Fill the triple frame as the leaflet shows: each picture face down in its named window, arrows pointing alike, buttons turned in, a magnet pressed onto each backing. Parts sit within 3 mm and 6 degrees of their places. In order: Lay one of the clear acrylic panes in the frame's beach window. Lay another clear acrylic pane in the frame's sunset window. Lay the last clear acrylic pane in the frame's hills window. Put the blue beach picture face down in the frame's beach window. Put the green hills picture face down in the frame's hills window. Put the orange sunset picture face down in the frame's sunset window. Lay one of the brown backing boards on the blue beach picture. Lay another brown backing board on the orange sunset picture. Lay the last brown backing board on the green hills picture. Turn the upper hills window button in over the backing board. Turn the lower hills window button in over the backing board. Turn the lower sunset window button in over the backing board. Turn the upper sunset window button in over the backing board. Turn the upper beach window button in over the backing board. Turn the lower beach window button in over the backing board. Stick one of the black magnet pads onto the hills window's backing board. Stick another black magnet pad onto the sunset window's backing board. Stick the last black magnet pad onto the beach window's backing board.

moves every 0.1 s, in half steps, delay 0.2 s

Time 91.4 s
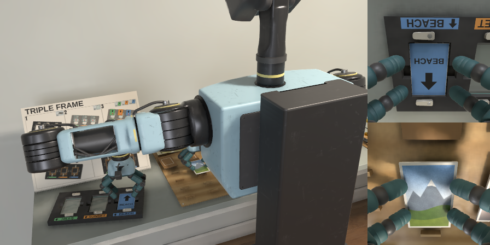C525 R506672529497600499594503534039t519472613i519528613m481528613r481473613e584601530 L447667483501599490400501494045t519530614i519469615m481469614r481530615e423590418

R478366515460490567500 L531356542522474455500
R478376517459488572500 L532358548526470446500
R476386518458488575500 L533366553529468442500
R475394517458490575500 L533370557529466439500
R475400517457490573500 L535376561531466438500
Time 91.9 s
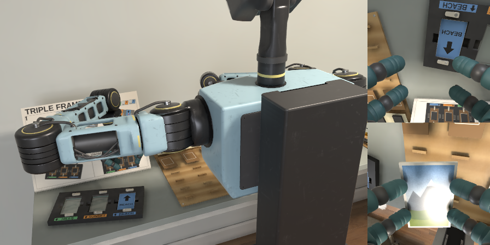C525 R501646531461588475582546533039t519472613i519528613m481528613r481473613e599601533 L453640490526596504405526481045t519530614i519469615m481469614r481531615e424586412

R473404518457490573500 L534382563531464438500
R473406518456490576500 L538384566531464438500
R471408517456490576500 L540386569531464438500
R471406517456490576500 L544386576531464438500
R468404516455490574500 L550386582529466439500
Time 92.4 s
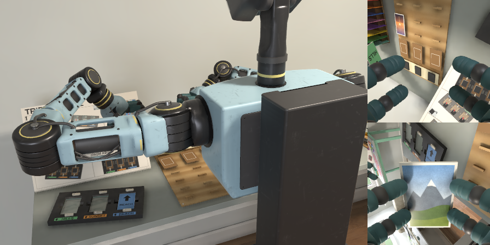C525 R494626533429550451547586519039t519472613i519528613m481528613r481473613e602612530 L460616502557576532430565471045t519530614i519469615m481469614r481531615e425585409

R463400517455490574500 L556390588528468445500
R459396517457492573500 L560396592525472451500
R454390517458492571500 L566410594520478463500e489500569
R454390517462492566500 L568426590514486476500
R461406513470494552500e419482480 L562452575e492494578
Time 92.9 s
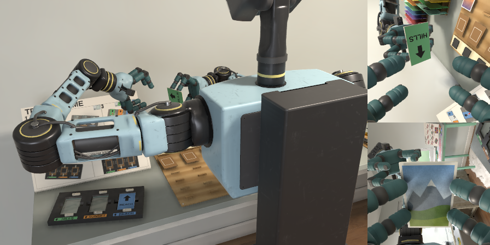C525 R487605536422497438501600494039t519472613i519528613m481528613r481473613e589619524 L470595520570545556464589473045t519530614i519469615m481469614r481531615e423585415

R470430508479496535500e429478485 L550474554
R483458503 L532490532
R493474500494500510500
R501490497
hold
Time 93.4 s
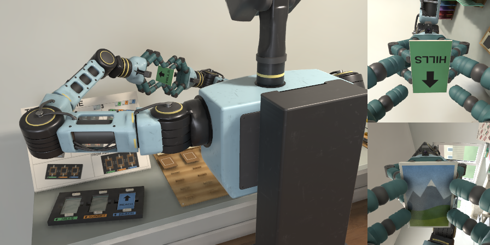C525 R480589539429465438474594477039t519472613i519528613m481528613r481473613e576616522 L479587532570537561472593476045t519530614i519469615m481469614r481531615e422583426

hold
hold
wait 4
L511502503
L517506509503500501500
Rm500496499r500504498 L524508514
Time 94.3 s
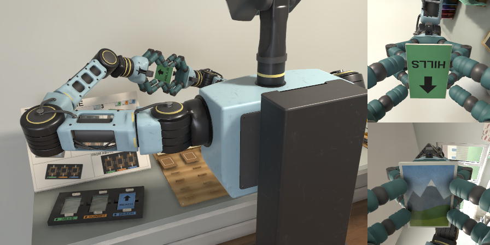C525 R480589539430464439472593477039t519472613i519528613m481528613r481473613e576616522 L480587533570536561473593476045t519530614i519469615m481469614r481531615e422583426

L526510517
L523508517
L519506512
hold
hold
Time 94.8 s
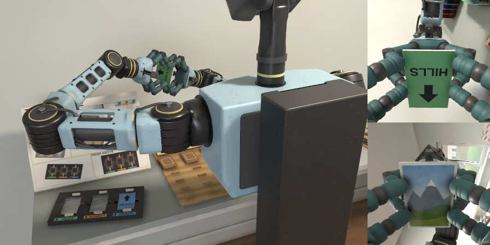C525 R480589539430464439472593477039t519472613i519528613m481528613r481473613e576616522 L483589535570536562472593477045t519530614i519469615m481469614r481531615e422584429

L506500499
R502498496
hold
Lt500501500
Lt500497497i500504497m500504497r500496497
L505500501t500498499i500503499m500504499r500496499
L507500500t500496499i500506498m500506498r500494498
Lt500496499i500506498m500506498r500494498
L507500500
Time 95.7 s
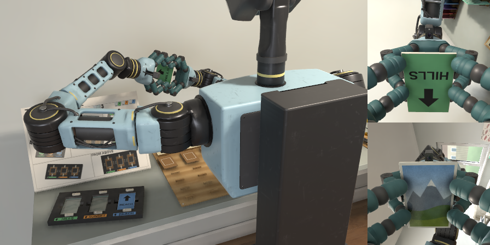C525 R480589539430464439472593477039t519472613i519528613m481528613r481472613e576616522 L484590536570536562472593477039t519528613i519472613m481472613r481528613e422584431

hold
hold
R503498498
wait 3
R503498498
hold
hold
L504500500
R502498496i500498499m500498500r500503499
Rt500501500i500499500m500499500r500501500
R501498495t500498502i500502502m500502502r500498502
hold
R502498496
R505498497m500501501r500499501
R507500500 L502500496
R515502505m500501500 L488496484
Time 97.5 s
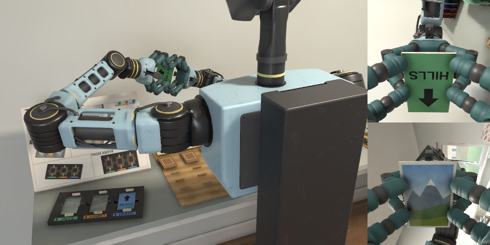C525 R480589539430464439472593477042t519471614i519529614m481529614r481472614e576616522 L484590536570536562472593477039t519528613i519472613m481472613r481528613e422584431

R524510514t500499500r500499500 L468496468
R547528526501500497500 L434504441498502504500
R569548532504502491500i500501500m500501500r500499500 L407518422495506507500
R588570528514504473500r500499500 L390536409488512519500
R595582517525506455500 L383550406482520529500
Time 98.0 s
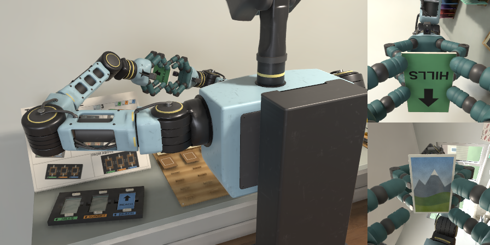C525 R484592542429464439473593477043t519470615i519529615m481530614r481471614e580617522 L478590531570537561472593477039t519528613i519472613m481472613r481528613e422584422

R591586505533508442500 L382562409474526538500
R581584497538510434500t500499500 L384572412469532546500
R570578489539510431500 L385580414466534552500
R563574485540510429500 L386586415461538557500
R557570483540510429500 L388590419459538561500
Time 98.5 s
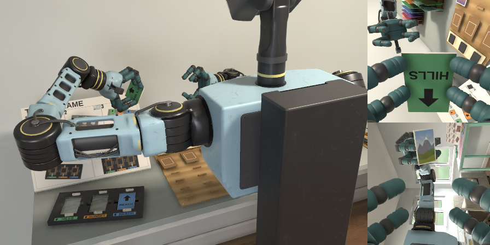C525 R499607545421494439499600492044t519470615i519530615m481530614r481470614e598620526 L458600515568555548453583471039t519528613i519472613m481472613r481528613e424585414

R553566483540510429500 L392592421457540562500
R550566483539510431500 L396596424458540563500
R547566482539510431500 L398600427458540563500
R545568478541512430500 L399604429460540562500
R544568479541512430500 L400608431459538561500
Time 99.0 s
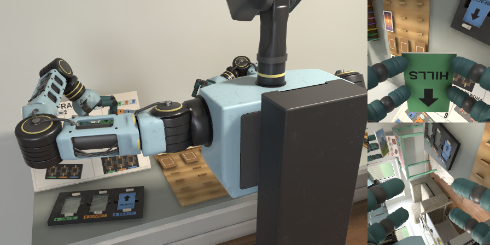C525 R511623542429551452549585518045t519469615i519530615m481530614r481470614e615609529 L434620497546588511416547472039t519528613i519472613m481472613r481528613e423585417

R543572478540512429500 L403614436461536557500
R543576478538510430500 L406620441466532552500
R540584477538510430500 L410628448470528545500e498514513
R540592477539510431500 L417634456477524536500e497514515
R540608477539510431500 L431638468484516525500
